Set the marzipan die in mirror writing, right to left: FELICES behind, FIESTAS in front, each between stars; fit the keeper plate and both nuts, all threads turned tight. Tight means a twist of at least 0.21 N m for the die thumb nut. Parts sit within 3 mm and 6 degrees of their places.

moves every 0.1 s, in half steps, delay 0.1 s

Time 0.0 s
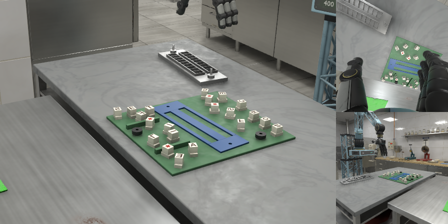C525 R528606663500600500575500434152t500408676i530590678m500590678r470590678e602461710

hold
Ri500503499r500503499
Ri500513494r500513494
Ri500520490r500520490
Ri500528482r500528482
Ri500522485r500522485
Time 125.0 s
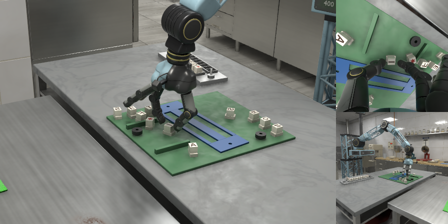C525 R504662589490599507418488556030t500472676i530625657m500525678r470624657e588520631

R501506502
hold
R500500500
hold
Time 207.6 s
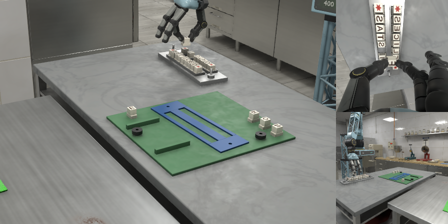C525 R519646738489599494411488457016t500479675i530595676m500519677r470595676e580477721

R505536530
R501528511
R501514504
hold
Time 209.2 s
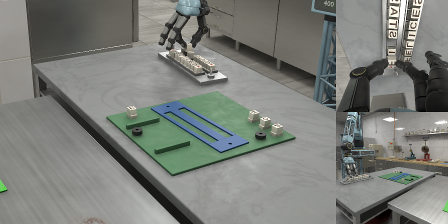C525 R520655744492600496411492454016t500479675i530595676m500519677r470595676e573484723

R500516500
R500514500
R500512498
R500510498
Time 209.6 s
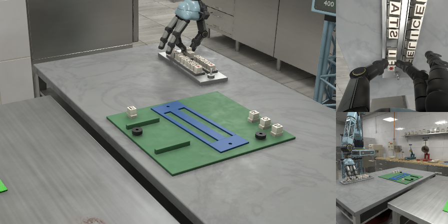C525 R520659744493600496411492454016t500479675i530595676m500519677r470595676e571486724

R500506500
R500504500
hold
R502502500
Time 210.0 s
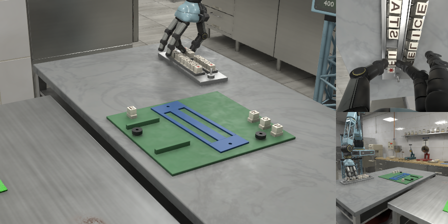C525 R520660744492600496411492454016t500479675i530595676m500519677r470595676e571487725

hold
hold
Rt500512496m500482493
Rt500504499m500494498
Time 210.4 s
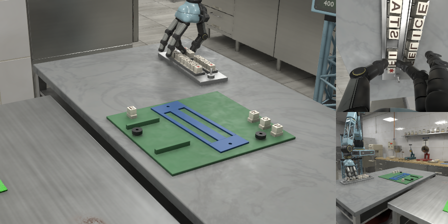C525 R520660744492600496411491454016t500479675i530595676m500519677r470595676e571487725

Rt500499500m500501500
hold
Rt500499500
Rm500500499
Rt500497500m500502500
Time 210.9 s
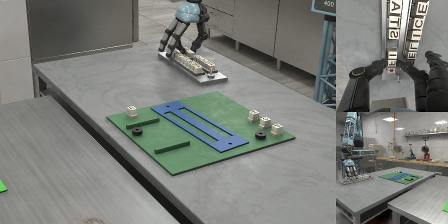C525 R520660744492600496411491454020t500477676i530595676m500521677r470595676e571487725

Rm500503500
Rt500497499
Rt500498500i500511494r500511494
Rt500498500i500517491m500502500r500517491
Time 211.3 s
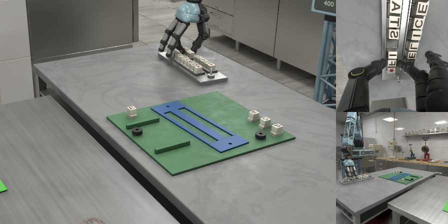C525 R520660744492600496411491454025t500475675i530595676m500523677r470595676e571487725

Ri500523486m500502501r500523486
Rr500516489
Ri500511492r500510492
R500498500t500499500i500507494r500505496
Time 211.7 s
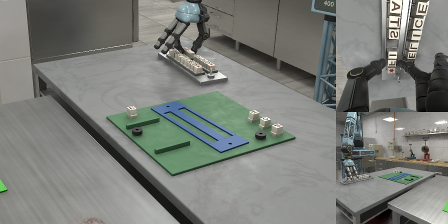C525 R520660744492600496411491454029t500473675i530618663m500525678r470618663e571487725

R500494500i500505495r500509492
R500488500i500505496
R500480500i500505496r500505496
R498468493500498500500r500503497
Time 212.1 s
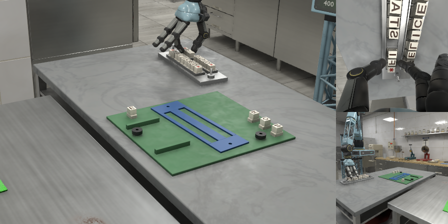C525 R520658744492600496411491454030t500473675i530621660m500526678r470623659e572485724

R489446468500490500500i500503497
R481432437500480500500r500501499
R468452405500470500500e522478438
R461484385500462500500e502502436
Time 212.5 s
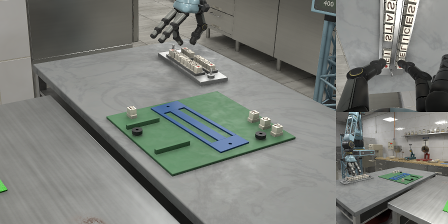C525 R517647735492600495417491446030t500473675i530625657m500526678r470625657e578479715

R457502376500456500500e490514442
R458500374500452502500e488516450
R461498377498450501500e489518454
R459500376498450500500e486522457
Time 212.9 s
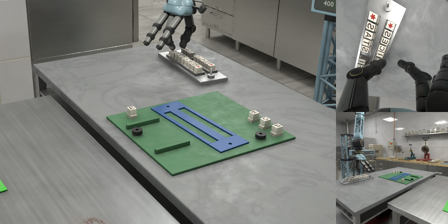C525 R508646708494600493439491421030t500473675i530625657m500526678r470625657e576482703

R457500376498448500500e483526461
R458498374498446501500
R459500376498446501500
R459500376498446501500
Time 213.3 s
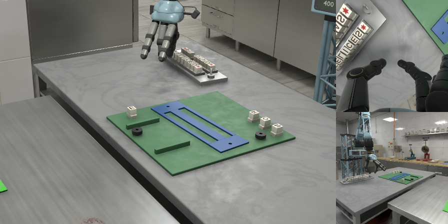C525 R499646681498600490475490404030t500473675i530625657m500526678r470625657e572488694

R459500376498448501500
R459498376498450501500
R459500376498450501500
R457500376498452501500e475556452
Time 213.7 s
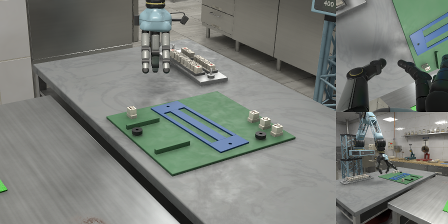C525 R489646655502599490514489402030t500473675i530625657m500526678r470625657e566498685

R457500376498456500500e476562448
R459500378498460500500e476568448
R463506387498468501500
R468512405498476501500
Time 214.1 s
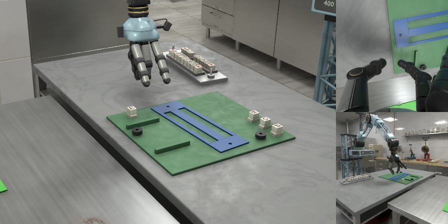C525 R480646628506599490545488411030t500473675i530625657m500526678r470625657e561513674

R479526435498486501500
R488536464
R495532486
R499518496
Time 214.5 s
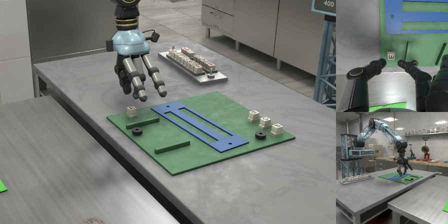C525 R476652616507599490553488416030t500473675i530625657m500526678r470625657e558523669

R500506500
hold
hold
hold
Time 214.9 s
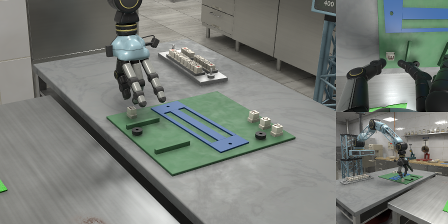C525 R476654616507599490553488416030t500473675i530625657m500526678r470625657e558524669

R500510500
R502524500500502500500
R502538500
R500540500500502500500
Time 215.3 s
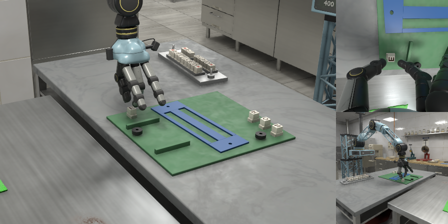C525 R476658616507599490552488415030t500473675i530625657m500526678r470625657e557526669

R500530500
R500516500
R502506500
hold
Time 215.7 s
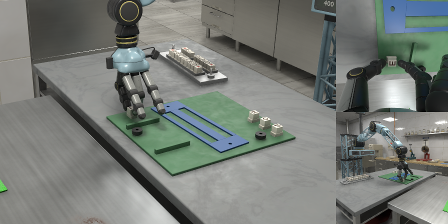C525 R476663616507599490551488415030t500473675i530625657m500526678r470625657e556529668

R500500500
hold
Rt500501501m500498500
Rt500504501m500495500
Rt500504500m500495500
Rt500505500m500495500
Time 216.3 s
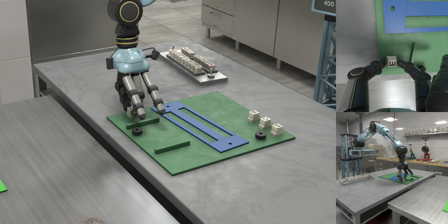C525 R476663616506599490551488415024t500475676i530625657m500522678r470625657e556529668

Rt500504499i500499501m500495499r500499501
Rt500511496i500494505m500484494r500495504
Rt500516494i500493506m500476490r500493506
Rt500514494i500493506m500479491r500493506
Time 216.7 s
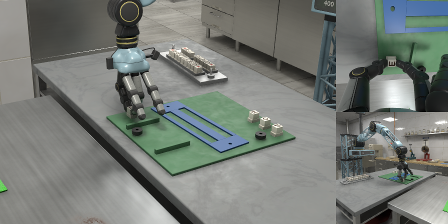C525 R476663616506599490551488415017t500478675i530621660m500518677r470621660e556529668

Rt500514495i500492506m500481492r500492506
Rt500513496i500492506m500482493r500492506
R500496500t500512496i500492506m500483493r500492506
R500482500i500492505r500492505
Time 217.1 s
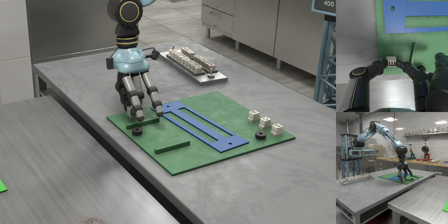C525 R476663616506599490551488415016t500478675i530612667m500518677r470612667e556529668

R501460502500502500500t500511496i500492505m500484494r500492505
R508428517500510500500i500492505m500485494r500493504
R515408537500518500500t500510496i500492504r500493504
R531430572500528500500i500494503m500486495r500494503
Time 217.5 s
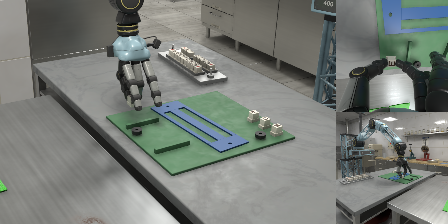C525 R477649619505599489545488412017t500478675i530603673m500518677r470603672e560517671

R542468602500536498500t500510497i500496502r500495503e535412542
R549492618500542498500i500495502r500496502
R548496620500546498500r500496501
R550498620500550498500t500509497m500487495r500498500
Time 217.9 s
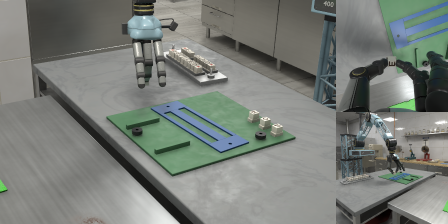C525 R488645643501599488516487402017t500478676i530596676m500518678r470597675e567499681

R548498620500552498500r500498501
R549498618502552499500t500508497m500488496r500498501
R550498618502552499500m500489496r500498501
R550498618500554498500
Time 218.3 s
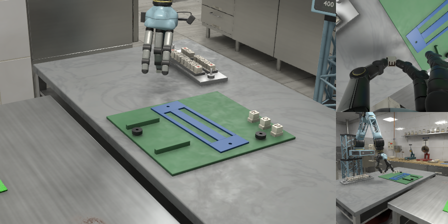C525 R498645668497599488477488403017t500478676i530595676m500518678r470595676e574487691

R549498618500554498500e525462531
R548498618502554499500t500507497
R549500614502552499500m500489496
R551500616500550498500
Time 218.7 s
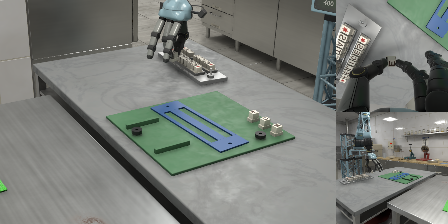C525 R509644693492599490440488421017t500478675i530595676m500519678r470594676e579480699

R548498620500546500500t500508497m500488496
R548498618500544500500t500509497m500487495
R547498615502540499500t500510497m500486495
R543504606502532499500
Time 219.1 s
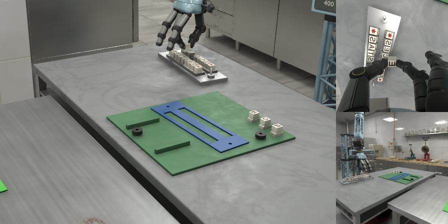C525 R520644719489599493418487445017t500478675i530595676m500518678r470594676e583475711

R539512590500524498500e501498544
R527526563500514498500
R514536534
R505530512t500508497m500488495
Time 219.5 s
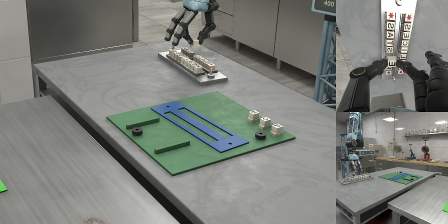C525 R526649733489599494412488455017t500478676i530595676m500518678r470594676e581476720

R501518504m500488496
Rm500489496
hold
hold
